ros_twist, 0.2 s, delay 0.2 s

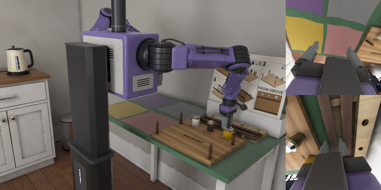R 560 -256 32, 0 0 -100, 100 5 0, 35. L 418 171 212, 0 0 -100, 1 -100 0, 94. Base. Camera -561 -871 567, 62 72 -29, 76 -65 1

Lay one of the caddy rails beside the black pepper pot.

right_twist: {linear: {x: 0.002, y: 0.000, z: -0.001}, angular: {x: 0.00, y: 0.00, z: 0.00}}
right_gripper: {position: 0.034}
left_twist: {linear: {x: 0.000, y: 0.000, z: 0.000}, angular: {x: 0.00, y: 0.00, z: 0.00}}
left_gripper: {position: 0.094}
cmd_vel: {linear: {x: 0.000, y: 0.000}, angular: {z: 0.00}}
